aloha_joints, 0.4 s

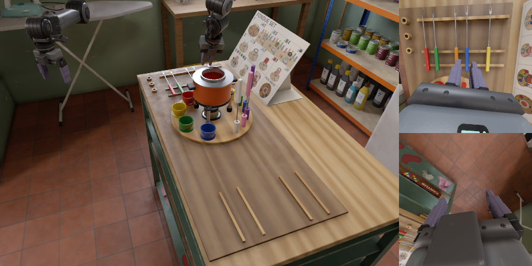R joints 25 -6 -14 79 1 -105 15, 554 -106 124, 0 0 -100, 0 -100 0, 94. L joints 48 87 -73 106 -75 10 132, 266 462 144, -24 -26 -94, -45 89 -13, 22. Torso joints 577. Base. Camera 1387 778 735, -72 -22 -65, -30 95 0
[0.833, 1.519, -1.278, 1.846, -1.314, 0.172, 2.302, 0.24, 0.438, -0.113, -0.246, 1.381, 0.014, -1.833, 0.257, 1.00, 0.577, 0.000, 0.000, 0.000]

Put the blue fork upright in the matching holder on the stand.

[0.765, 1.325, -1.384, 1.683, -1.415, 0.321, 2.446, 0.24, 0.438, -0.114, -0.245, 1.380, 0.014, -1.832, 0.257, 1.00, 0.578, 0.000, 0.000, 0.000]
